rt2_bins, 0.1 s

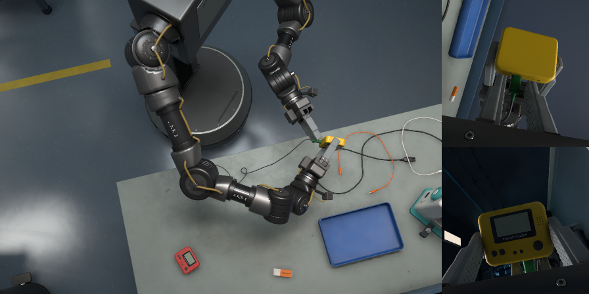R 633 -163 191, 7 100 -7, -9 -6 -99, 74. L 583 -162 187, 87 -48 -5, 9 7 99, 23. Camera 495 -575 1436, -12 18 -98, 86 52 0

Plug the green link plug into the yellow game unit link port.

0 128 128 128 128 128 128 106 128 128 128 128 128 128 181
